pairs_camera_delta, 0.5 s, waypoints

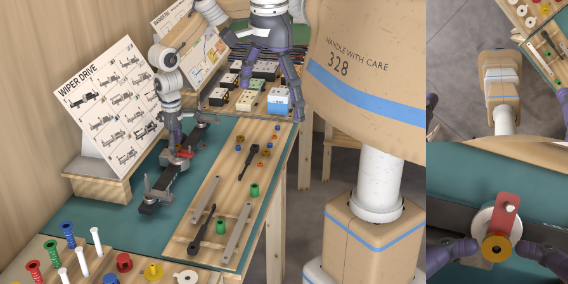R -112 23 1535, 7 84 54, -11 54 -83, 35, tips 0 -26 130, 0 25 130. L 96 -77 828, 7 84 54, -54 -42 73, 126, tips 0 75 146, 0 -74 147. Base. Camera 915, -7 -84 -54

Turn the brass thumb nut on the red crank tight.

R: position x=+0 y=+0 z=+0 rotation rx=-3.4 ry=-39.6 rz=-25.4 grip=-9 thumb thumb_x=+0 thumb_y=+5 thumb_z=+0 index index_x=+0 index_y=-4 index_z=+1 | L: position x=+0 y=+0 z=+0 rotation rx=+0.0 ry=-0.1 rz=+0.1 | base forward=+0 left=+0 turn_left=+0.0
